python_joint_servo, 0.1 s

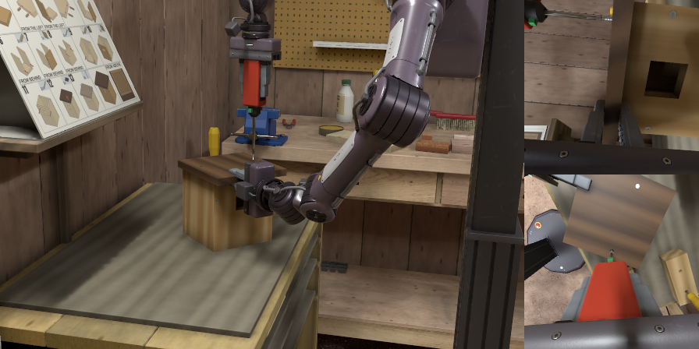R joints 118 12 -116 101 -66 23 -76, 441 -14 357, 0 0 -100, 96 -28 0, 42. L joints 3 53 -64 94 32 28 -47, 442 130 185, 74 -68 0, 0 -1 -100, 15. Torso joints 924. Base. Camera 19 1569 595, 24 -94 -26, -97 -25 2
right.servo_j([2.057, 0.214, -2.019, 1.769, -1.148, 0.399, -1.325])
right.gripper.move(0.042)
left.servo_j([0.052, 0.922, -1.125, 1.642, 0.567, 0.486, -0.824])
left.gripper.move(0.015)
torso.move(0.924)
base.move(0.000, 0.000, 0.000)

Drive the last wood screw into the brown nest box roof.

right.servo_j([2.038, 0.214, -2.031, 1.773, -1.134, 0.375, -1.318])
right.gripper.move(0.032)
left.servo_j([0.050, 0.919, -1.123, 1.639, 0.572, 0.494, -0.819])
left.gripper.move(0.000)
torso.move(0.923)
